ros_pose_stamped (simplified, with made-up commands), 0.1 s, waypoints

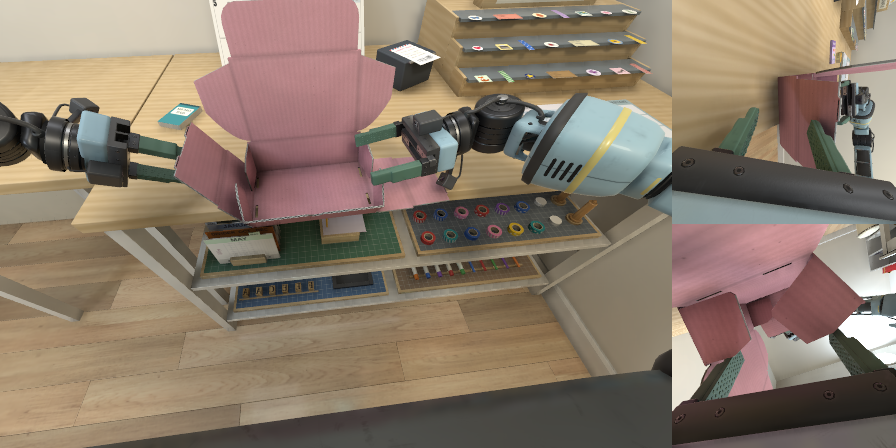R 567 -103 882, -7 98 -17, -99 -5 11, 104. L 586 202 873, 21 -83 -52, -22 -56 80, 60. Base. Camera 228 -8 1161, 59 -7 -80, -11 -99 0
right_pose: {position: {x: 0.5666, y: -0.1026, z: 0.8819}, orientation: {x: -0.530, y: 0.552, z: 0.496, w: 0.410}}
right_gripper: {position: 0.1042}
left_pose: {position: {x: 0.5857, y: 0.2018, z: 0.8729}, orientation: {x: 0.871, y: -0.050, z: 0.146, w: 0.466}}
left_gripper: {position: 0.0603}
base: {forward: 0.0000, left: 0.0000, turn_left: 0.000}

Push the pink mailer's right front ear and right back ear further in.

right_pose: {position: {x: 0.5685, y: -0.1028, z: 0.8759}, orientation: {x: -0.538, y: 0.544, z: 0.487, w: 0.421}}
right_gripper: {position: 0.0936}
left_pose: {position: {x: 0.5858, y: 0.2021, z: 0.8725}, orientation: {x: 0.872, y: -0.050, z: 0.145, w: 0.465}}
base: {forward: 0.0001, left: 0.0000, turn_left: 0.000}
